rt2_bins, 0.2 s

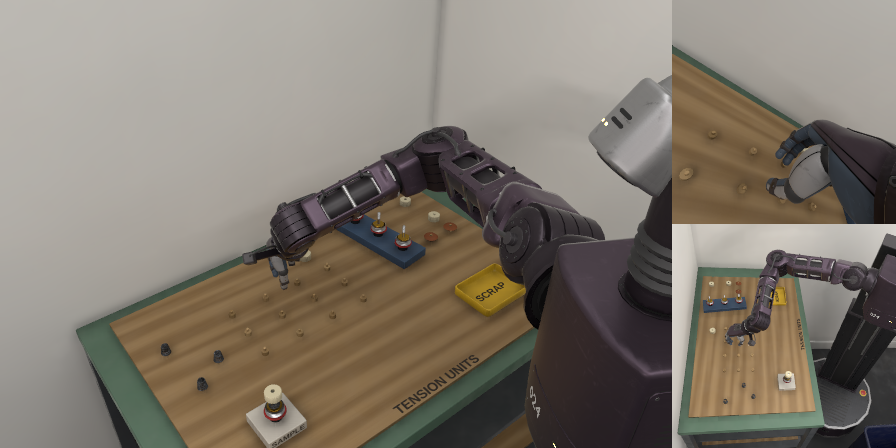R 389 -512 92, -1 0 -100, 19 -98 0, 24, tips 13 21 105, 19 58 105, 5 58 105, -8 34 56, -18 33 50. Base. Camera 377 370 837, -8 -81 -58, -99 12 -2

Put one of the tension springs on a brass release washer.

0 150 146 125 127 128 149 177 128 128 128 128 128 128 128 128 128 128 128 128 128 128 128 128 128 128
